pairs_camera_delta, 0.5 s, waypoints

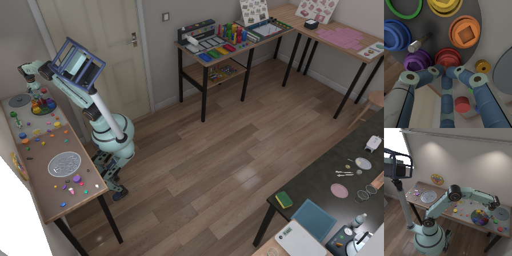R -1218 -252 2098, -1 70 71, -87 -36 34, 3, tips 0 -16 148, 6 1 147, -6 1 147. Base. Camera 1411, 1 -70 -71

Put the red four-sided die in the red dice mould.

position x=-7 y=-5 z=+7 rotation rx=+0.2 ry=+19.2 rz=+19.6 grip=-3 thumb thumb_x=+0 thumb_y=-4 thumb_z=-1 index index_x=-6 index_y=-1 index_z=-3 middle middle_x=+6 middle_y=-1 middle_z=-3 | base forward=+0 left=+0 turn_left=+0.0
